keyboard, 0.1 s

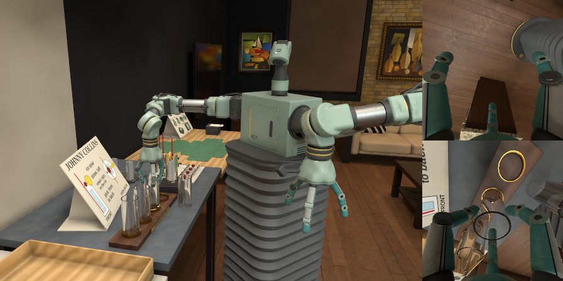R -236 521 1278, 0 100 0, 98 0 -21, 54, tips 0 -36 147, 30 17 146, -30 17 146. L 264 398 773, 0 100 0, -55 0 83, 142, tips 0 82 147, 71 -41 147, -71 -41 147. Base. Camera 670, 0 26 97, 100 -1 0

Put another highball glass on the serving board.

R> x15
